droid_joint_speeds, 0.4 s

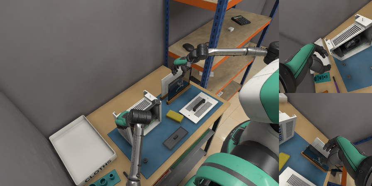R joints 75 68 -76 107 -120 56 -141, 538 -274 240, 5 1 -100, 99 12 5, 32, tips 15 23 125, 21 69 126, 4 70 125, -12 70 122, -28 72 109. L joints 37 43 -30 126 36 -96 43, 461 179 264, 0 1 -100, -100 2 0, 32, tips 15 -23 124, 24 -69 125, 7 -70 125, -10 -40 66, -21 -39 59. Torso joints 345. Base. Camera 67 414 957, 54 -43 -72, -69 -71 -10

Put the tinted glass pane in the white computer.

[-0.08, 0.09, -0.01, -0.17, 0.13, -0.22, -0.28, 0.79, 0.002, 0.019, -0.006, 0.000, -0.013, -0.004, 0.000, -0.005, -0.003, 0.000, 0.000, 0.000, 0.000, 0.000, 0.000, -0.15, -0.32, -0.52, 0.11, -0.58, -0.03, 0.35, 0.79, 0.002, -0.018, -0.004, -0.003, 0.011, -0.001, -0.001, 0.011, -0.004, 0.000, 0.000, -0.004, -0.001, 0.000, -0.003, 0.000, 0.000, 0.000, 0.000]
